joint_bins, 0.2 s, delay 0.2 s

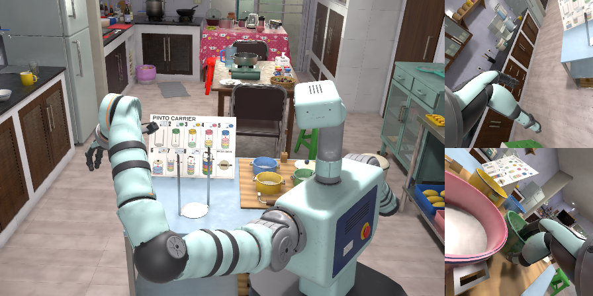R joints -9 43 34 76 96 -52 -34, 370 -647 44, 35 -3 -94, 93 -8 35, 26, tips 13 20 104, 20 58 105, 6 59 105. L joints -8 110 56 98 141 -112 59, 372 419 520, 0 0 -100, -100 0 0, 81, tips 13 10 103, 18 -89 104, 3 -90 105. Torso joints 280. Base. Camera -370 864 988, 59 -68 -43, -74 -67 3

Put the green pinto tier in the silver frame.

129 128 128 127 128 128 127 69 128 131 128 128 125 128 128 126 128 128 128 128 128 128 128 128 255 128 128 128 128 128 128 128 128 128 128 128 128 128
